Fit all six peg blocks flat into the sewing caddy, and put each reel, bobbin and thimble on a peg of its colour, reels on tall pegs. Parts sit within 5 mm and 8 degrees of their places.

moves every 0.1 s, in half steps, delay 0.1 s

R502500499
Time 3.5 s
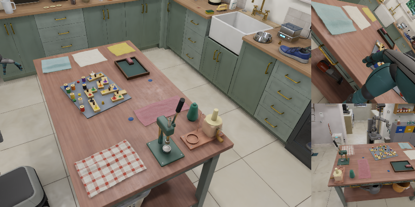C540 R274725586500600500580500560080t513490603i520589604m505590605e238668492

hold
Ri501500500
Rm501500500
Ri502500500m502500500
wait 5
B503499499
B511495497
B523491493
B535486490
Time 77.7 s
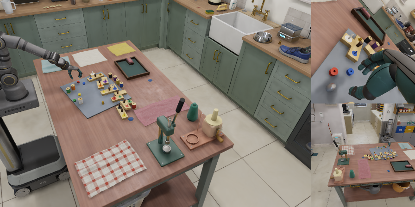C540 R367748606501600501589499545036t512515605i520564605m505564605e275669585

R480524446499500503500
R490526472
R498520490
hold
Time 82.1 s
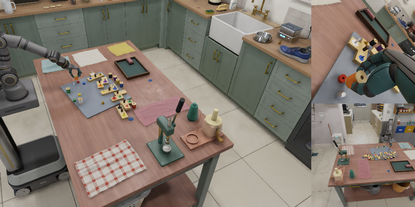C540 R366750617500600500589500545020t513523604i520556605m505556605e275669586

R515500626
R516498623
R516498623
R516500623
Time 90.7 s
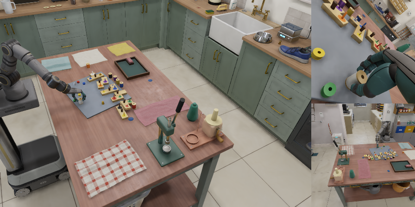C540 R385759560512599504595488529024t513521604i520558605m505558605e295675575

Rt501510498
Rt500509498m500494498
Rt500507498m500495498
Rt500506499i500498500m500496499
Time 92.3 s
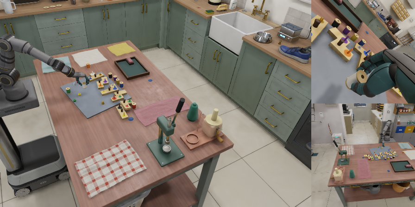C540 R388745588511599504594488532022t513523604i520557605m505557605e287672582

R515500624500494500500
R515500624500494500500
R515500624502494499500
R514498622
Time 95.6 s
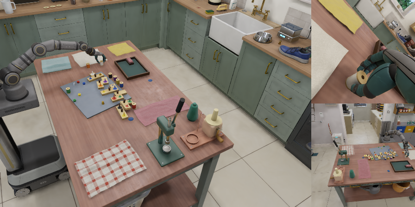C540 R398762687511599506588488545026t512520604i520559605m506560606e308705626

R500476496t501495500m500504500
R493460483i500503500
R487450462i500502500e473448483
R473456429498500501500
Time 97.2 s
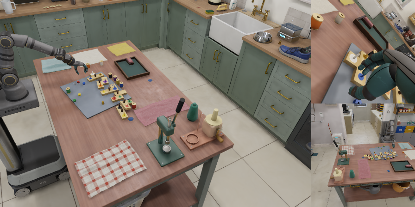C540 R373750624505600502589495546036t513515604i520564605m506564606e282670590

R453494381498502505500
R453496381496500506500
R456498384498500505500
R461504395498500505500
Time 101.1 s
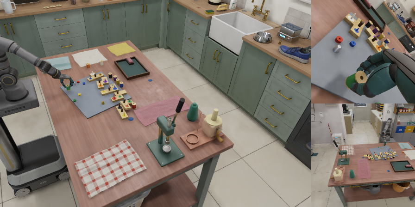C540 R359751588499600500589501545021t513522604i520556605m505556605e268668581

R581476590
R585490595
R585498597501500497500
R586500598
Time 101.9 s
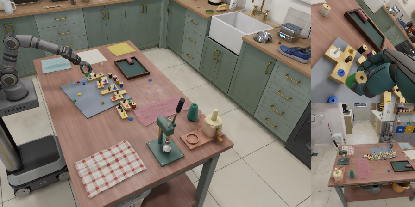C540 R387745621499600499589501545021t513522604i520556605m505556605e292674593

R585500597e575566562
R587502596e577580561
R585516595e579596556
R578532584e577610546
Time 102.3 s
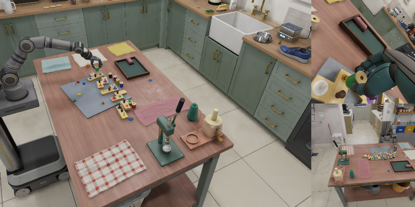C540 R402745639499600499589501545021t513522604i520556605m505556605e306686604

R556558563e559598532
R533574538
R515568515
R506550504
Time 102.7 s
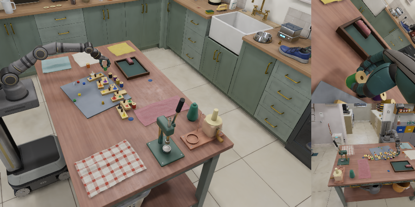C540 R413754652499600499589501545021t513522604i520556605m505556605e318704611

R502530499
R502518499502500499500
R501510497
hold
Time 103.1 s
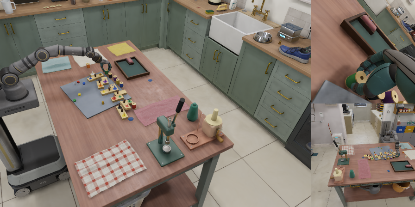C540 R414761653500600500589500545021t513522604i520556605m505556605e319706612

R499500498
Rt499507499i499499500m500495499
hold
hold
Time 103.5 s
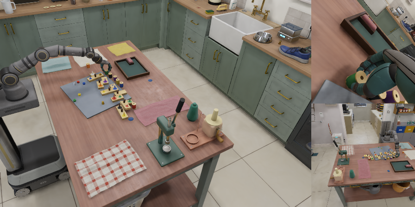C540 R414762653500600500589500545021t513522604i520556605m505556605e319706612

Ri500498499m500495498
R500498500t500503499i500499500m500497499
Rt500500499i501500500m500499500
R502496499t500499500i500501500m500501500
Rt500499500i500502500m500502500
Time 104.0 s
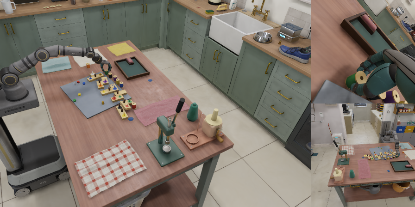C540 R414761653500600500589500545023t513521604i520556605m505556606e319706612

Rt500498500i499503500m500503500
R500498500t500497500i500504500m500503500
R500492500t500494500i500506500m500507499
R500482500m500505499
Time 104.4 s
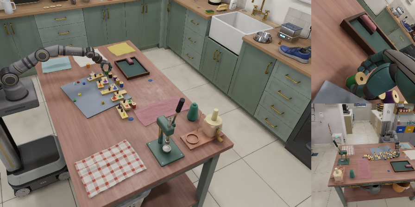C540 R414761653500600500589500545028t513519604i519560605m505560606e319706612

R495466489
R487452473m500501500
R475450445
R461464417
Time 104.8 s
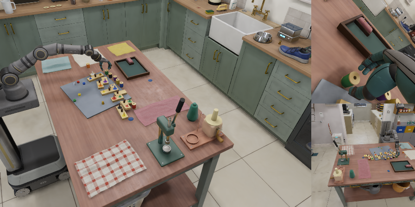C540 R413755650500600500589500545037t513514604i520564605m505564605e318703611

R451482393
R445494382
R445498382
R445500382
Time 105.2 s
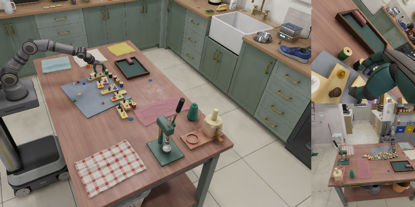C540 R404751631501600501589499545037t513514604i520564605m505564605e309687602

R445500382
R445500384
R445500384
R447500383
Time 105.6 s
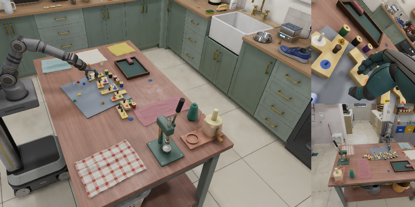C540 R394751610501600501589499545037t513514604i520564605m505564605e300678591

R447498383
R447498383
R447500383
R447500383
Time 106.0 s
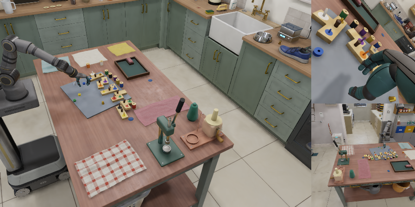C540 R384751588501600501589499545037t513514604i520564605m505564605e292673583

R450504391498500501500
R455510402
R466518428
R480526456
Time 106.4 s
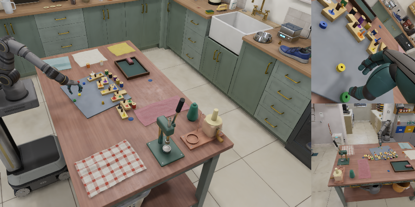C540 R375752568501600500589499545037t513514604i520564605m505564605e287672579

R493526483
hold
hold
R500500500
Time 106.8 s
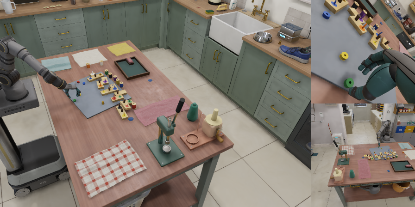C540 R374756564500600500589500545037t513514604i520564605m505564605e288672577

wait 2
R502508499t500504500i500496500m500496500
R502516499t500505499i500499500m500498499
R502528499t500502500m500498500
R501534502501500502500t500501500i501500500
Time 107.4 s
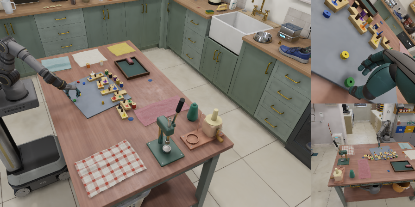C540 R374757564500600500589500545032t513517604i520562605m505562605e289672577

R501534502t500505500i500498500m500498500
R502526499t500499500i500501500m500500501
R502514499t500504500i500498500m500498500
R500506500t500499500m500499500
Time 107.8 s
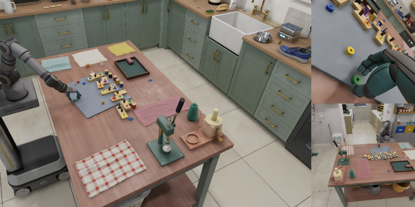C540 R374763564499600500589501545029t513520604i520562605m505561605e292674576

Rt500503499i500499500
R500500500t500498500i500499500
hold
Rt500501500i500498500m500497500
R502502499t500504500i500496500m500495500
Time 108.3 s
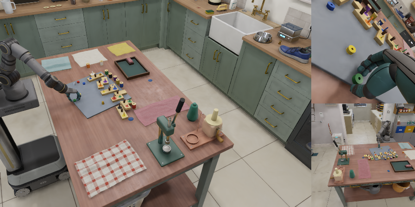C540 R374764564499600500589500545028t513519604i520560605m505560605e292674576

R500504500
Ri500496500m500495500
R501502502t500503500i500496500
Rt500503500i500496500
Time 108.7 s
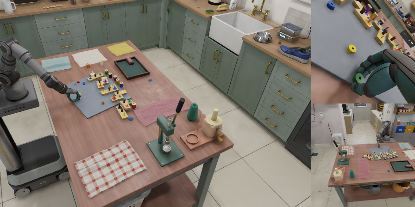C540 R374764564499600500589500545019t513523604i520556605m505554605e292674576

Rt500502500i500499500
Rt500506499i500498500m500497499
hold
Rm500496499
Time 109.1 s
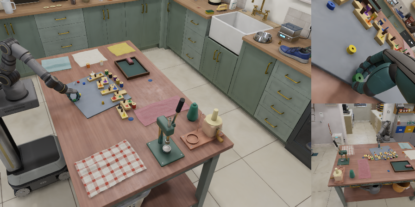C540 R374764564500600500589500545015t513526604i520553605m505553605e293674576

Rt500505499i499497499m500496499
hold
R500498500m500496499
R500488500t500506499
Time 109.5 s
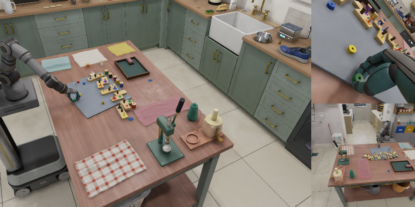C540 R374764564499600500589500545014t513526604i519553605m506552605e293674576

R501472502
R504448509
R505430524
R509434559
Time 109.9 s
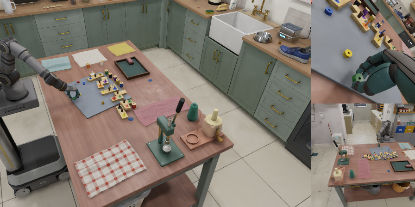C540 R374758565500600500589500545014t513526605i519553605m506552605e290673577

R513452594
R519476618
R519490624
R520498626
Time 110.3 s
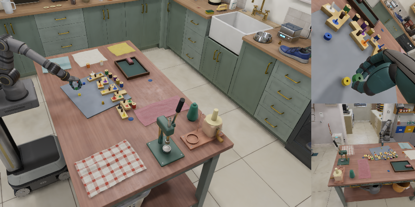C540 R376750582499600500589501545014t513526605i519553605m506552605e285671581

R520500626
R521500628
R521500628
R519500629
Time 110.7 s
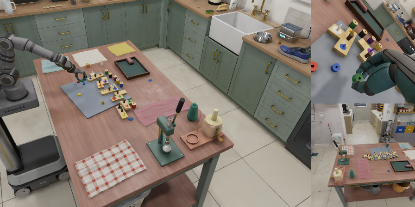C540 R380750605499600500589501545014t513526605i519553605m506552605e286671585

R518500627
R520498626
R520500626
R520500626
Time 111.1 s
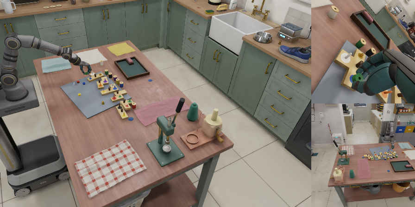C540 R383750629499600500589501545013t513526605i519553605m506552605e291673592

R517500625
R519498624501500497500e525536570
R519502624
R518516622
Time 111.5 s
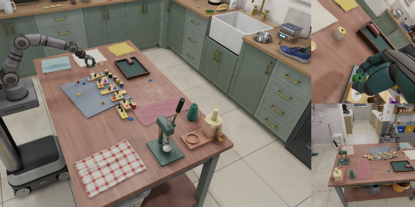C540 R386750652500600500589501545013t513526605i519553605m506552605e296679603

R516534612
R512556582
R508570546
R505566517
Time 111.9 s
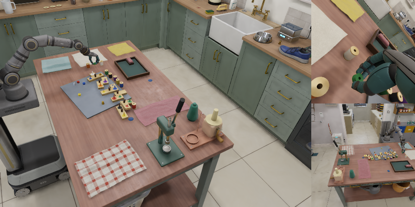C540 R388757671500600500589500545013t513526605i519553605m506552605e302689616

R502550506
R500530500
R499518498
R501508497
